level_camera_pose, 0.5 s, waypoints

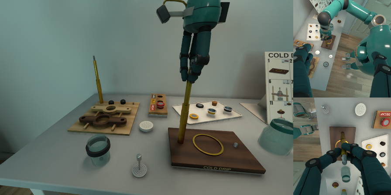R 102 63 270, 0 100 1, 2 -1 100, 0, tips 0 -9 145, 12 7 147, -12 7 146. L -125 -328 164, 69 72 -6, 9 -17 -98, 126, tips 0 75 145, 12 -74 147, -12 -74 147. Base. Head -9 24. Camera 1053, 0 41 91, 100 0 0
R525516317500600501502499600000t500500500i500500500m500500500 L469418291569572494509483402126t500500500i500500500m500500500 B500500500 E500500

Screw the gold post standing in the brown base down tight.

R525516318499600501589500545000t500508496i500493497m500496498
